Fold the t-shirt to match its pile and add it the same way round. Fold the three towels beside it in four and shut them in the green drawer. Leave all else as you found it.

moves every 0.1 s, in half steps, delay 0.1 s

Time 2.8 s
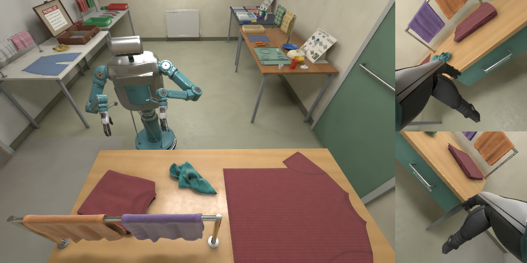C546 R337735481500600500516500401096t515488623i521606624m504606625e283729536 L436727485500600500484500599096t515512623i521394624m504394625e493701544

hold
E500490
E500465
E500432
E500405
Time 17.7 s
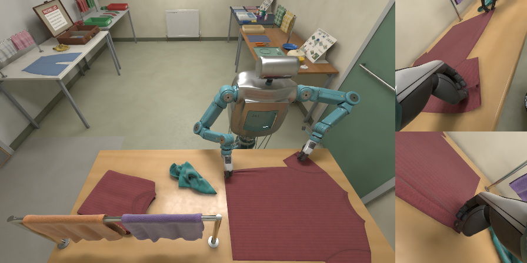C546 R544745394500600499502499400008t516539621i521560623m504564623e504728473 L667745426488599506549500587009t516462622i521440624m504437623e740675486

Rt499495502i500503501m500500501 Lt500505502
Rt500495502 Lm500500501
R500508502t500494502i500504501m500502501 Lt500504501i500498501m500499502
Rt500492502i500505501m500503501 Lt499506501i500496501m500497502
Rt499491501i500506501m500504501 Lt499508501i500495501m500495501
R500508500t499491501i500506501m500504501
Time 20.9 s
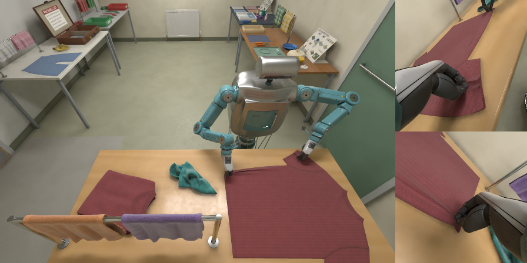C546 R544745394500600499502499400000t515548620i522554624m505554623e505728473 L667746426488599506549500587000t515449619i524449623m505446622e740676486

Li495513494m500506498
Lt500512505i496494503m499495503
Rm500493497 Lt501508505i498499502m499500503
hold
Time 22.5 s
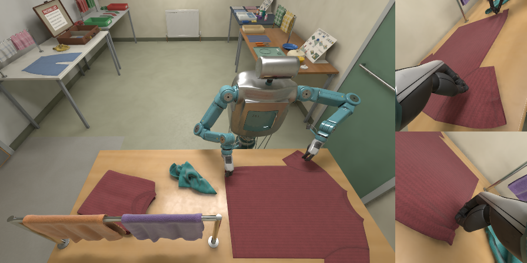C546 R544742392500600501501501400000t515548621i521556625m504551624e505727468 L667735418488599507546500589000t512450623i521451625m504447626e740677483

Rt500496502i500494499m500501500 L500500500m501505497
Rt501510496i499490496m500496498 Lt503494497i500506497m501504498
Rt501505499i499494498m500498499 Lt503497498i500505498m500503498
Rt501502500i499497499 Lt502501500i501501500m499501500
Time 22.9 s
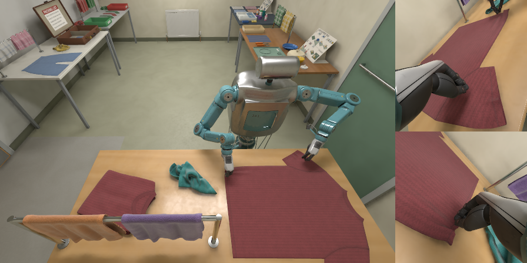C546 R544742392500600501501501400000t515545623i521553625m504550625e505727468 L667735418488599507546500589000t513452622i522450625m504447626e740677483

Rt501501500 Lt501502500
R500500500500496500500t501500500i500498499m501500500 Lt501504500i501500500m500499500
R502498502500490500500t500497500i500499499m500502500 L500500500500502500500t501506500i501498500m500499500
R502498502500484500500t500492500i500504499m500507500 L500500500500504500500t500512501i500493501m500494500
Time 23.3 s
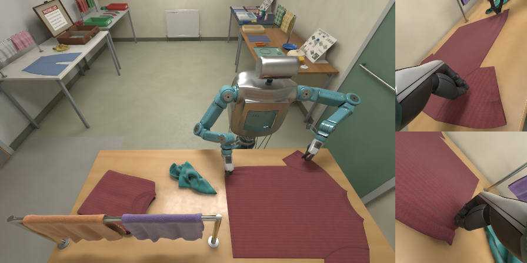C546 R544741393500600501505501400000t515543624i521554626m504551625e504726469 L667735418488599507547500588000t513456622i523451625m503447626e740677483

R504496502500480500500t500496500i500501500m500503500 L500500500498504498500t501507501m500498500
R504496502500476498500t500493500i500506500m500507500 L498502502498504498500t501510501i501489502m501494500
R504496502498474498500t500497500i500503500m500503500 L498502502498504500500t501502500i500491501m501499500
R504498504498472500500t500492500i500507500m500508500 L498500502498504500500t501506501i500495499m501493500
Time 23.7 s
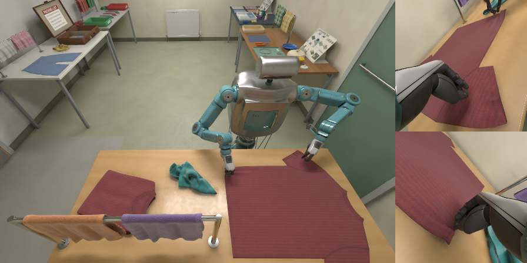C546 R545741393501600501519500402005t515537624i521557625m504557625e502725469 L667735418489599506549500587006t513465623i523446627m503442626e740677483

R504498504500472500500t501497500i500502500m500503500 L500500502498506498500t501501501i500493501m500499500
R504498504500472498500t501493500i500507500m500507500 L498502502t501506501i500490500m500494500
R504498502498472498500t500498500i500502500m500502500 L498502502500504500500t501500500i499495499m500499500
R504498504500472500500t500493500i500507500m500507500 L498502504498506500500t501505500i499493498m500495499
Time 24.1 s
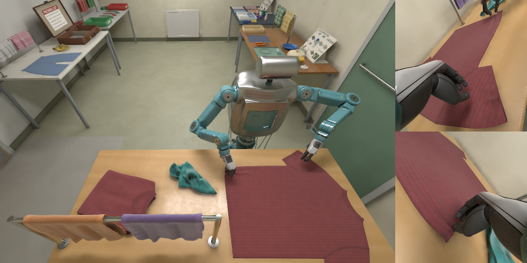C546 R546740394501600500540500408017t515531624i521563625m504563625e498722470 L667735418490599505552501585017t514469624i522438627m504438626e740677483

R504498504500474500500t500497500i500502500m500502500 L498502504498506498500t501500500i499500498m500500499
R506498504500474498500t500492500i500507500m500507500 L496502504498506498500t500505501i499495500m500495500
R504500504498472498500t500498500i500502500m500502500 Lt500502500i500498500m500498500
R504498504498472500500t500493500i500507500m500507500 L498502504498504500500t500508500i500493500m500492500
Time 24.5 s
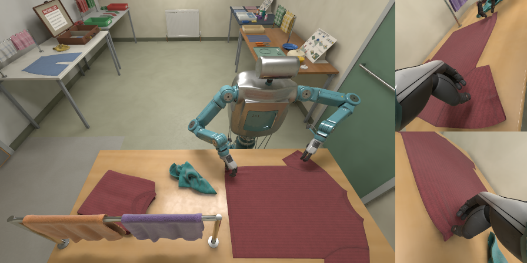C546 R547740395501600499560498420030t515524624i521569625m504569625e495719469 L666736419491600504556502583024t515473625i521433626m504434625e740677483

R506498504500474500500t500498500i500502500m500502500 L496502506498506500500t500501500i500499500m500499500
R506500504500474500500t500493500i500507500m500507500 L496502504498506498500t500506500i500495500m500494500
R506500506500472498500t500498500i500502500m500502500 L496502504498504498500t500502500i500498500m500499500
R506500506500472498500t500493500i500507500m500507500 L496502504498504500500t500507500i500493500m500493500
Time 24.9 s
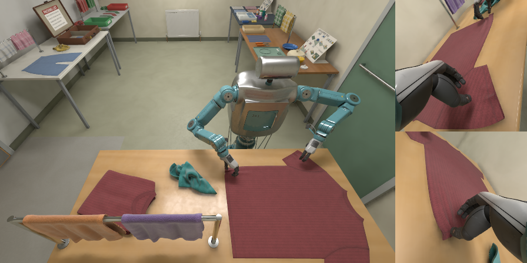C546 R548740396502600499575498434040t515519624i521575625m504575625e494717468 L666736420492600503559502581034t515477624i521429625m504429625e740677483

R506500504500472500500t500498500i500502500m500502500 L496502506500506500500t500501500i500499500m500499500
R506500504500472500500t500493500i500507500m500507500 L496504506500506498500t500506500i500494500m500494500
R506500506500474500500t500498500i500502500m500501500 L496504504498504498500t500501500i500499500m500499500
R506500506498474498500t500493500i500507500m500506500 L496504506498504500500t500507500i500493500m500493500
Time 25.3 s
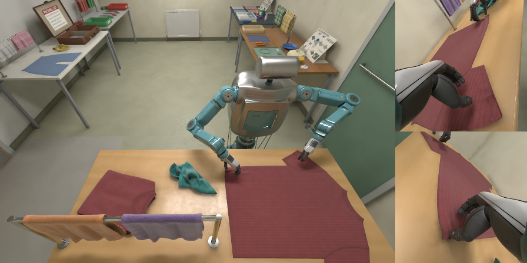C546 R549739397502600499586498449049t515515624i521579625m504580625e494716466 L665737421493600503562502578042t515481624i521425626m504425625e740677483

R506500506498472498500t500498500i500501500m500501500 L496504506498504500500t501501500i500499500m500499500
R506500504500472500500t500493500i500506500m500507500 L496504506498506500500t501506500i500494500m500494500
R506500504500474500500t500498500i500501500m500501500 L496504506498506498500t500501500i500499500m500499500
R506502506500474500500t500493500i500506500m500507500 L496506508498504498500t500507500i500494500m500494500
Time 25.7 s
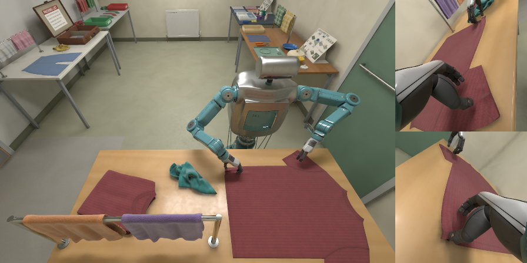C546 R551739398503600499594497467059t515510624i521584625m504584625e494715463 L664737422493600501565504576051t515486625i521420626m504420625e740677483

R506504506500472500500t501499500i500501500m500501500 L494508508498504498500t500502500i500499500m500499500
R508508506500472500500t501494500i500506500m500506500 L492512510498504498500t500507500i500494500m500494500
R508514506500472500500t500499500i500501500m500501500 L492518510498506498500t500502500i500499500m501499500
R506516506500476500500t500493500i500507500m500506500 L492522512496504496500t500507500i500493500m501493500
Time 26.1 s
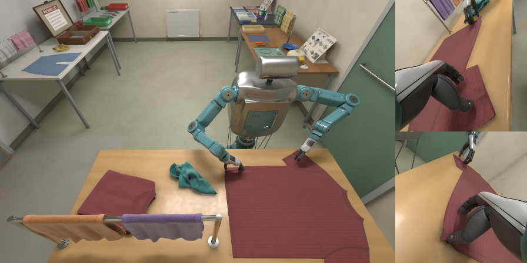C546 R552741399503600499599497487068t515506624i521588625m504588625e496714460 L663740424495600500567504574060t515491625i521416626m504416625e740678483

R506516504500478500500t500499500i500501500m500501500 L494522510496504496500t500502500i500498500m500498500
R504514504500482500500t500495500i500505500m500505500 L494518510t500507500i500493500m500493500
R504510504500486500500 L496514506498502498500t500507500i500493500m500493500
R502506502
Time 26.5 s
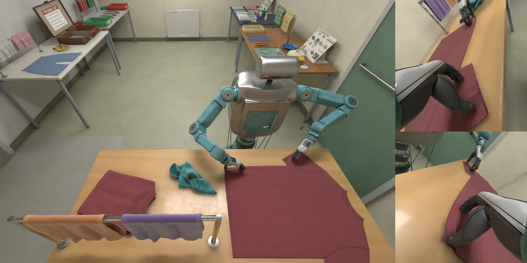C546 R553744400503600500600497503076t515501624i521592626m504592625e498715457 L661744426497600498569504572071t515496625i521410626m504410625e739681483

R500502500500498500500
R500500500 L500500500
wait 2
R500504500 L500502500
R500506500t500499500 L500506500
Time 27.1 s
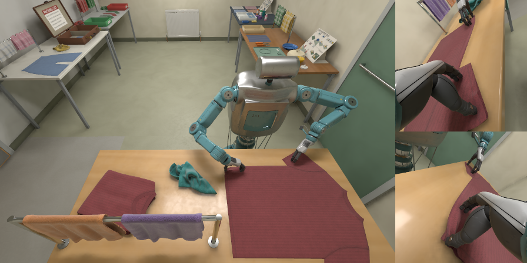C546 R554744400503600500600497505079t515500624i521594626m504594625e498715457 L661744426498600497570504572080t515501625i521406626m504406625e739681483

R500508500 L500508500
R500508500 L500508500i500499500
R500508500 Lt501496500i500502500m500502500
Lt501493501i500504501m500503500
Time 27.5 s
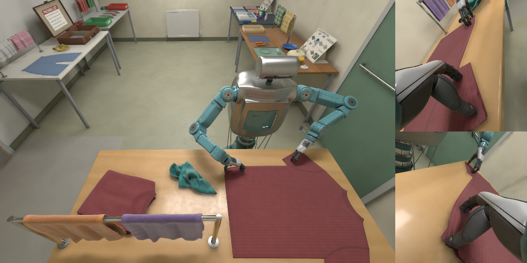C546 R554745400503600500600497505080t515499624i521594626m504594625e498715457 L661745426498600497570503572081t514501625i521405626m504406625e739682483

hold
Rt500502500i500498500m500498500 L500506500500500502500t501492501i500504500m500503500
R500508500t500505501 L500506498t501487501i499506500m500503500
R502508500t501510501i500495500m500497500 L498506496t502483500i499508500m500505500
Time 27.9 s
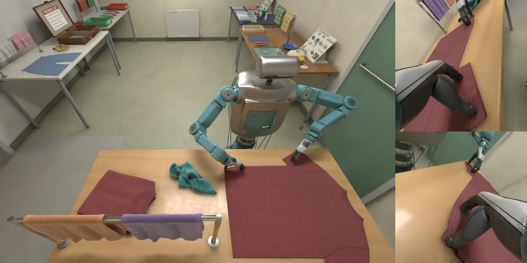C546 R554745400503600500600497505080t515499624i521594626m504594625e498715457 L661745426498600498570503572076t514499625i521409626m504408625e739682483

R504508500t501518501i499491501m500495500 L496506494t502477499i499511500m500507500
R506508500t501524500i499487501m500493500 L496506494t502479498i500511499m500507499
R506508500t501528498i499485500m500491500 L498506494i500509498m500508499
R506508500i500488498m500491499 L498504494t501491498i500507498m500509499
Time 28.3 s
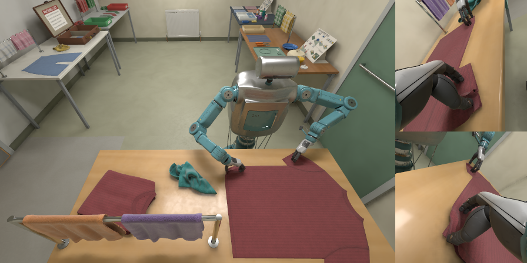C546 R554745400502600499600498505063t515509625i521585626m504589625e498715457 L661745426498600498570503572049t515481624i520421626m504415625e738683482

R506508500t501515497i500489498m500489499 L496504496t500499500i500501500m500505500
R504506500t501506498i500492498m500490499 L496504496t500506501i500498501
R504504502t500498500i500497500m500495500 Lt499516502i501490501m500493501
R504504500t500491502i501502501 L498504496t500510501i501497500m500500501
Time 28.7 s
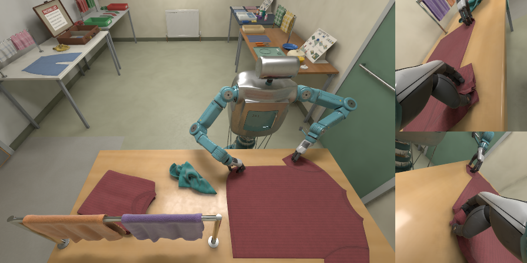C546 R556745400504600500600496505028t516531622i520572625m504577624e499716457 L660745425498600498570503572037t515475623i520425625m504422624e738684482

R504504500t499481502i501511501m500507501 L498504496t500514501i501494500m500496501
R504504500t499488502i501505501m500501501 L498506498t500509500i500500499m500501500
R504506500t499484501i500509500m500504501 L498506498t500509500i500499500m500499500
R504506500t500490501i500503500m500499500 L498506498t500503500i500502500m500502500
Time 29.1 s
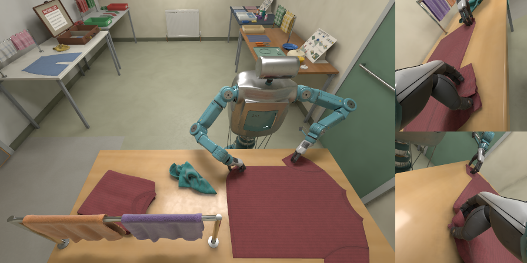C546 R557745401504600500600496505043t515520624i521578625m504579625e499716456 L659745424497600498570504572052t515486624i521419625m504419626e738685481

Rt500490501m500501500 L498506496t501495500
R502508500t500497501i500498500m500498500 L498506496t501489500i500505500m500503500
R504508500t500504500m500499500 L496506496t502481498i499509499m500504499
R504508500t501511499i500494500m500497500 L496506496t502474495i499514498m500507498
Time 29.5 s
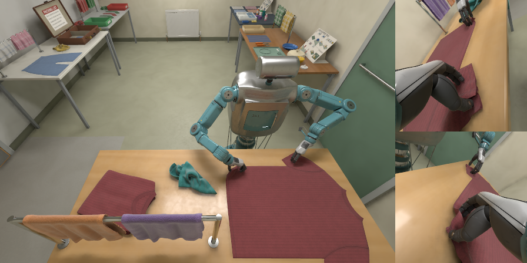C546 R557745401503600500600497505050t515514624i521580625m504578625e500716456 L659745424498600498570503572047t515484624i521422625m504421625e737687480

R504508500t502521497i500489499m500495499 L496506494t502476494i499514497m500509498
R506508500t503530493i499484497m500492498 L496504496t501486497m500508499
R506506502t502527492i499484496m500490497 L496504496t500498501i500504500
R504504502t501515496i500489498m500492499 Lt499504502i500500501
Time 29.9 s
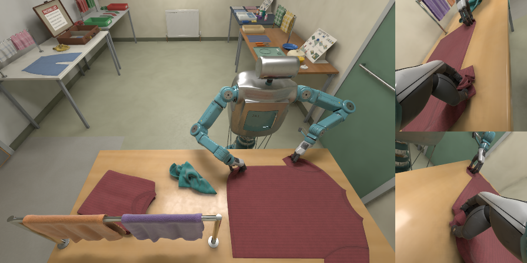C546 R558745401503600500600497505018t517537621i521567624m504571624e500716456 L658746423497600498570504572011t517459619i520437623m504431623e737688479

R504504500t500501501i500496500 L498504496t499507502i501497501m500500501
R504506500t499494503i500500501m500498501 L498506496t499510503i501495502m500499502
R504506500t499493503i500502501m500499501 L498506496t499513503i501494502
R506508500 L498508498t499510503i500496502
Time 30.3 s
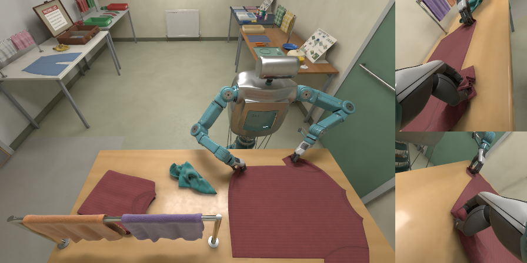C546 R559746401504600500600496505006t516542620i521561623m504565623e501717456 L657746422497600497570504572015t516464621i521436623m504433624e736689479

Rt500495502m500500501 L498508498t500504502
R504508500t499490503i501505502m500502502 L498508498t500498501i500502500m500501500
R506508500t499489504i501505503 L498508496t501492499i500505499m500502500
R506508500t499488503i501506503m500503503 Lt501489497i500507498m500504499
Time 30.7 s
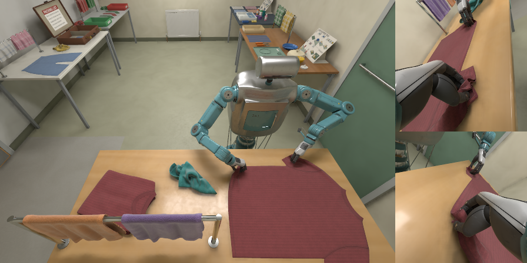C546 R560745401504600500600496505012t516535622i521562624m504564624e501717455 L656745421497600497570504572019t515467623i521434625m504433625e736690478

Rt499489502 L498508498t501492498
R498510500t499489502i500505502 Lt500498500i500502500m500502500
L500504500t500504502i500498501m500500501
Rt499492502i500504501 Lt500505502
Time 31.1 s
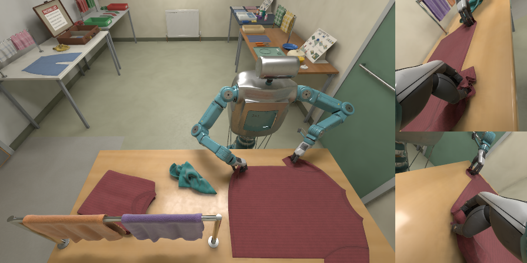C546 R561745401504600499600496505021t515528624i521565626m504565626e502717455 L656746421497600497570504572007t516459622i521440624m504436624e736690478

hold
Ri500503500 Lt499505501i500498501
L500506500i500498501
R498512500t500499500i500498500m500499500 Li500498501
R498510500t500501500i500497500m500498500 Lt500505502
R500508500t500505499i500496499m500498499 L498506498i500500501m500501501
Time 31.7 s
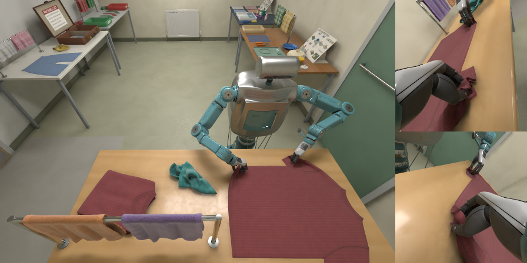C546 R561745401504600499600496505023t515528625i521567626m504565626e502717455 L656745421497600497570504572011t515463623i521438624m504436624e736690478

Rt501512497i500492497m500496498 Lt500503501i500499500m500499500
R502506500t502518495i499489497m500494498 L500506498t501495499i500504499m500502500
Rt502519494i499489497m500494498 L500506498t501487495i500509497m500504498
R504504500t501512496 L498504498t502485495i500510497m500505499
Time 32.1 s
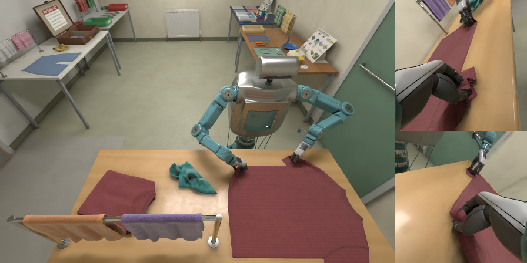C546 R561745401503600500600497505004t516540622i521558624m504560624e502717455 L656745421497600497570504572009t516462623i521440624m504437624e735691477

Rt501509497i500494498m500497499 Lt501489496
R502504500i500494498 L498504498
Rt501510497i500493498m500497500 L498504498m500502499
R504506500 L498504498t501490496i499507498m500502499
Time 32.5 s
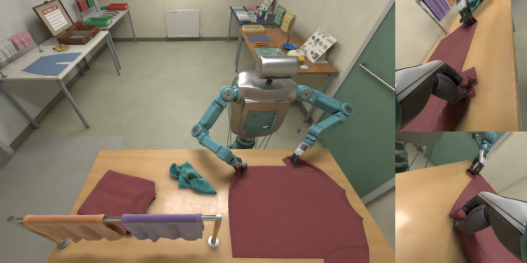C546 R562745401504600500600496505001t516541622i521557624m504558623e502717455 L655745420497600497570504572002t516459622i521442624m504441624e735691477

Rt501510496
Rt501511496i500492497m500497499 Lt501489496
Rt501512496 L500506498m500502500
R500504500
Li500508498
R500506500i499491497m501497499 Lm500503499
L500504500t501488496i500508497
hold
Rt501512495 L500506500i499508497
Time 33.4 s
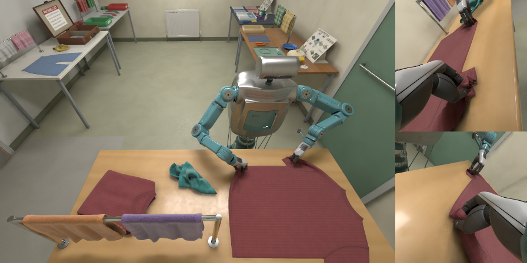C546 R562745401504600500600496505000t516541623i521557624m505556624e502717455 L655745420497600497570504572002t516459622i521443624m504442624e735692477

Rm500496499
hold
R500504498 L502502498t501488495m500503499
R500500496 L502498494i500509497
R500494496 L502492492
R500490494 L502486492
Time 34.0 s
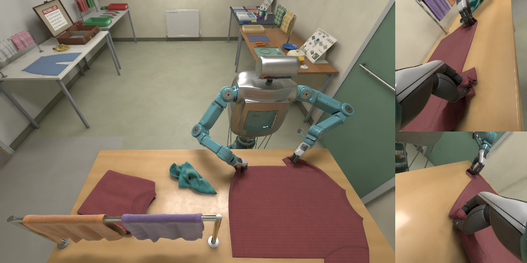C546 R562745401504600500600496505000t516541622i521557624m504555624e502717455 L655745419497600498570504572002t516458622i521442624m504442624e735691476

R500486494t501513495 L502482492
R500486494 L502480490
R500484494502500500500 L502480488
R500484494 L500482490
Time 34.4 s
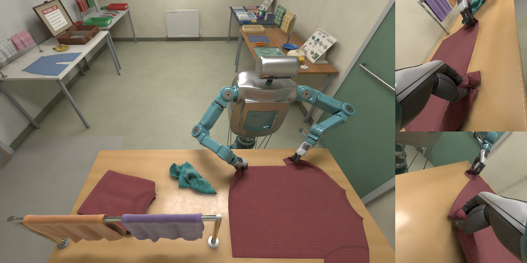C546 R562742399504600500600496505000t516541622i521557624m504556624e503716452 L656740417497600498570504572001t516458622i521442625m504442624e735690475

R500486494 L500482490
R500488494 L502484492
R500490494 L502488492
R500492496 L502490494
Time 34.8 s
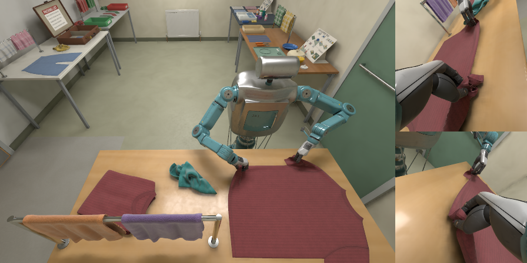C546 R562739398504600501600496505000t516541623i521557624m504556624e503715450 L656737415497600498570504572001t516458622i521442625m504442624e735689474

hold
hold
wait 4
R500496498500500502500 L500492496
R498492494 L500480490502502498500
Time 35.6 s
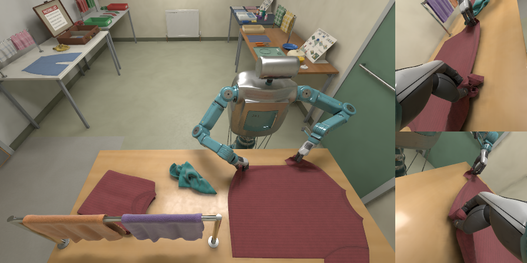C546 R562738398503600501600497505000t516541623i521557624m504556624e503714450 L656736415497600498570503572001t516458622i521442625m504442624e735689473

R498486490 L500470482502504498500
R498482486500502502500 L502466478500504498500
R498480484 L504462472500506498500
R498480482498502502500 L503460468502506498500
